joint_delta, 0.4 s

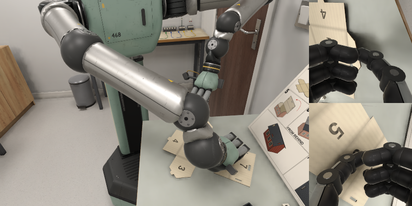R joints 85 -2 -116 41 -44 54 59, 606 113 18, -29 61 -73, 4 77 63, 0, tips 0 1 145, 23 11 108, 0 11 108, -23 11 108. L joints 100 60 -114 135 -48 -12 99, 427 139 65, 23 -40 -89, -45 76 -46, 0, tips 0 2 146, 23 -11 108, 0 -11 108, -23 -11 108. Torso joints 676. Base. Camera 885 -207 470, -79 30 -54, 40 92 -7

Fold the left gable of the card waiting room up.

R493498498495503502499501t500493502i500500500m500500500r500500500 L408490497412710502421500t500495498i500500500m500499501r500500500 T501 B500500500
